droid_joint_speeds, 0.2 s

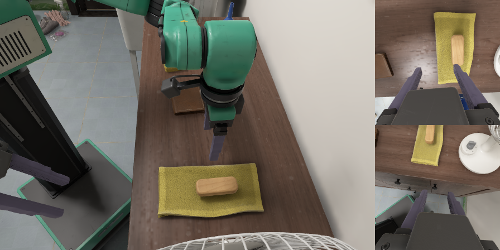R joints 106 61 -101 125 -92 58 -161, 398 -48 179, 36 38 -85, 74 -67 1, 42. L joints 60 45 -50 102 71 -110 93, 499 228 135, 1 1 -100, 74 -68 0, 66. Torso joints 733. Camera 634 -28 566, -37 47 -80, 75 66 4

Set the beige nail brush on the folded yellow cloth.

[0.00, 0.00, 0.00, -0.01, 0.01, 0.00, -0.01, 0.48, 0.33, 0.96, -0.30, 0.82, 0.78, 0.21, 0.25, 0.18, -0.001]
